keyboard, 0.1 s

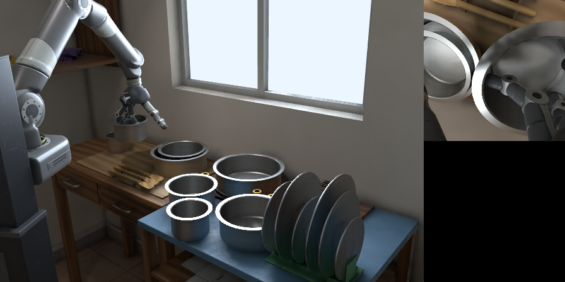R -315 537 1707, 6 100 -3, -89 7 45, 89, tips 0 -117 161, 30 103 169, 0 -4 168, -30 101 170. Base. Camera 721, -1 34 94, 100 4 0

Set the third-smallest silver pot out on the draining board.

> a23 w6 q2 x15
